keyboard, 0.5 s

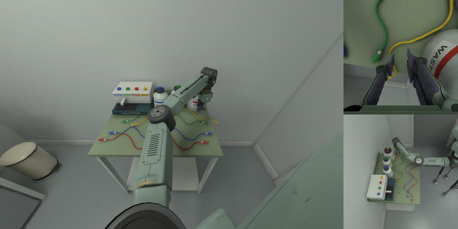R 198 489 600, 0 100 0, -19 0 98, 26. Base. Head -30 41. Camera 557, 0 66 75, 100 0 0

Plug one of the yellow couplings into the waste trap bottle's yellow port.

> d22 r19 s1 e13
